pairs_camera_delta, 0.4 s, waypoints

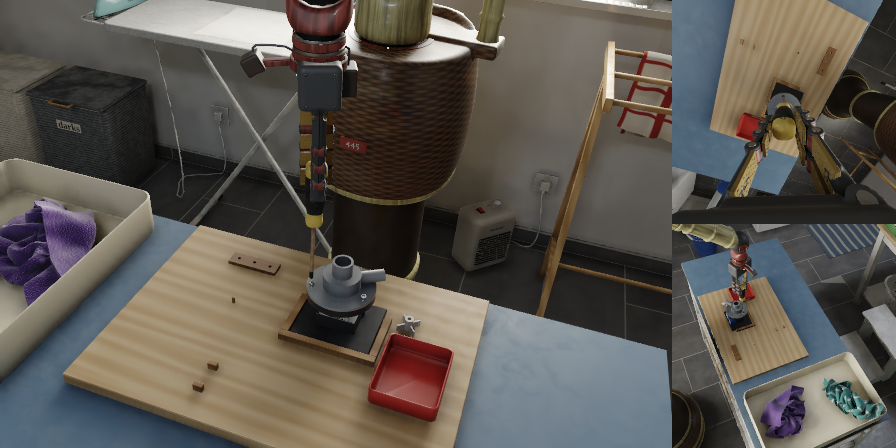R -26 -61 874, -3 81 59, -7 -59 80, 31. Camera 759, 4 -81 -59

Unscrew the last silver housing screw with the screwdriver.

position x=-1 y=+2 z=-2 rotation rx=-2.2 ry=+45.1 rz=+32.9 grip=-31
